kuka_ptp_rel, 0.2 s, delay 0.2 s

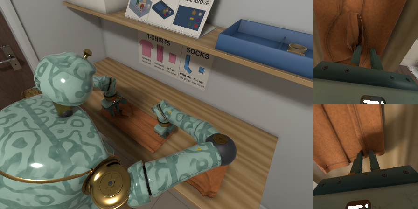R joints 117 34 -108 116 -125 88 -33, 512 -125 24, 19 -1 -98, 98 1 19, 20. L joints 85 49 -71 133 120 -125 34, 429 186 30, 8 1 -100, -100 0 -8, 25. Torso joints 168. Base. Camera 50 -423 732, 57 46 -67, 66 -75 4

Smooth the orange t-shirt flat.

R: PTP_REL {A1 -0.15, A2 -0.22, A3 0.41, A4 -0.81, A5 3.25, A6 1.41, A7 -2.08}
L: PTP_REL {A1 0.75, A2 0.38, A3 -0.80, A4 1.24, A5 1.75, A6 0.27, A7 1.24}
